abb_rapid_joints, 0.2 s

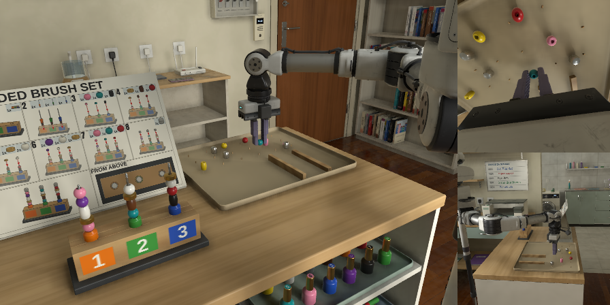R joints 48 91 -90 90 90 -90 49, 800 -32 47, 0 -2 -100, -13 -99 2, 18. Torso joints 648. Base. Camera -18 516 426, 81 -44 -39, -49 -87 -3
MoveAbsJ [47.6,90.7,-90.4,89.6,90.0,-90.2,49.3], vmax, fine, tool0;
g_MoveTo 17.7;
Set_torso [647.8];
Set_base [0.0,0.0,0.0];

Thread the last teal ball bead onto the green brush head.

MoveAbsJ [46.7,92.6,-88.4,94.6,91.7,-92.4,55.4], vmax, fine, tool0;
g_MoveTo 12.6;
Set_torso [652.1];
Set_base [-0.1,0.1,0.0];
